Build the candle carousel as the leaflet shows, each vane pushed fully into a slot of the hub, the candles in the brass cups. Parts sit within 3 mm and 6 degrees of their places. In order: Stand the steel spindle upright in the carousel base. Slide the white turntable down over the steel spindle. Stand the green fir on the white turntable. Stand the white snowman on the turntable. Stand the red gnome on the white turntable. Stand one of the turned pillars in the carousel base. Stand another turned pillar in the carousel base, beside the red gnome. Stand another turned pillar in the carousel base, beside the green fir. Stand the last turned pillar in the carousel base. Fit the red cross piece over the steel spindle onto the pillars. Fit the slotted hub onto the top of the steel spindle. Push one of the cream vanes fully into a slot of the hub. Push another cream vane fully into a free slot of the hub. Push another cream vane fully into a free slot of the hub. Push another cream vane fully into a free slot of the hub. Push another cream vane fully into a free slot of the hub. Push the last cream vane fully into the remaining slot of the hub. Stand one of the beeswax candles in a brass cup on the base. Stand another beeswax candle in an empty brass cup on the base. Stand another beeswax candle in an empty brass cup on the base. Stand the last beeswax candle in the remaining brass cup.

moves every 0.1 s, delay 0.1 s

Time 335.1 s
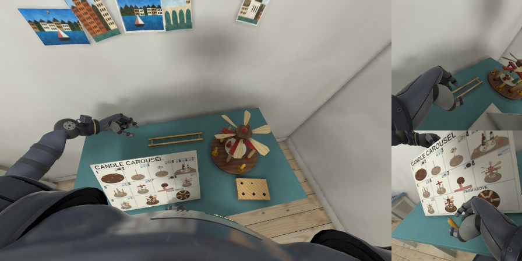C558 R466689252412547491489500599016t515525624i515569625m506543574r490540566l479539559e558621188 L429639337569571487484499401015t515474624i515432625m506457574r490460566l479461560e376596242

R494503500e494501502
R499501500
hold
Rt500503500i500496500
Rt500504500i500495500
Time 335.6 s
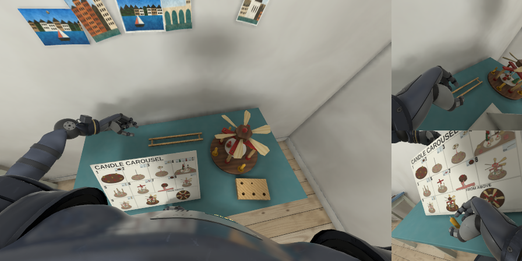C558 R463690252412547491489500599016t515525624i515569625m506543574r490540566l479539559e554622189 L429639337569571487484499401015t515474624i515432625m506457574r490460566l479461560e376596242

Rt500504500i500495500
Rt499504500i500495500
Ri500495500
Rt500503500i501494500
Rt500503500i500494500
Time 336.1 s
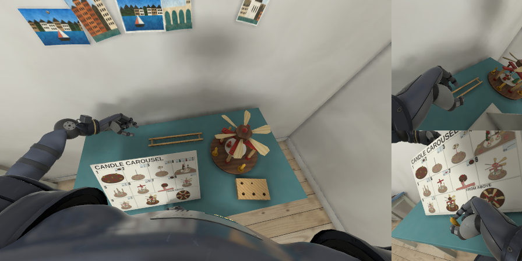C558 R463690252412547491489500599006t515531624i516561626m506543574r490540566l479539559e554622189 L429639337569571487484499401015t515474624i515432625m506457574r490460566l479461560e376596242

Rt500504500i500494500
Rt500501500i500497499
R500500500t501504499i501495498m500500499r500500498l500501499
Ri501496498m501500497r500500497l500500498
Rt501507499i501495499r500500497l501500497
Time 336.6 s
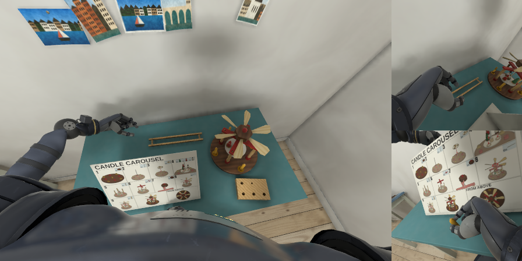C558 R463690252412547491489500599003t515532625i516557626m506543573r490540565l479539559e554622189 L429639337569571487484499401015t515474624i515432625m506457574r490460566l479461560e376596242

Rm500500497r500500497l501500497
R500497500
R500494500t500505498i501494498m500501498r500501498l500501499
R500490500
R501487500
